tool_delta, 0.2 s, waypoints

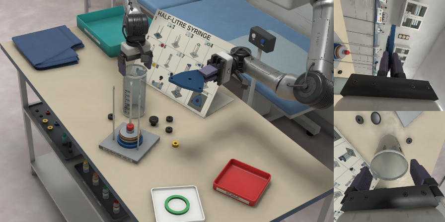R -55 986 1593, 0 100 0, -85 0 -52, 94. L 177 886 1405, -76 0 -65, 0 -100 0, 10. Base. Camera 1191, 4 59 80, 100 -6 0

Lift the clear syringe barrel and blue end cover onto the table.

R500500460500500500500 L497500500499500500490 B500500500
